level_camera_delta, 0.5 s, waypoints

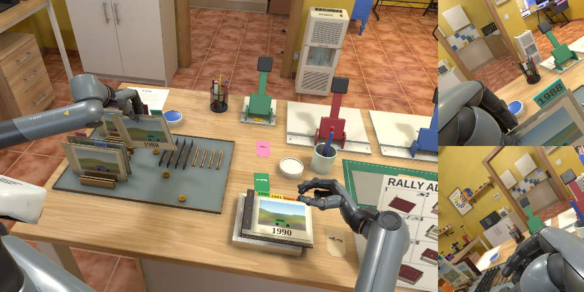R 237 654 573, -94 26 24, 23 -10 97, 13, tips 17 32 124, 25 62 125, 6 61 124, -13 40 67. L -243 629 859, 23 97 11, -26 17 -95, 0, tips 16 -40 122, 24 -55 125, 6 -56 124, -13 -42 57. Base. Camera 870, 2 65 76, 100 -3 0

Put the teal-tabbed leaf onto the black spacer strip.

R542464482521494555501t500500500i500500500m500500500r500500499 L658499388508516448500t505472485i498518492m500514492r500501500 B500500500
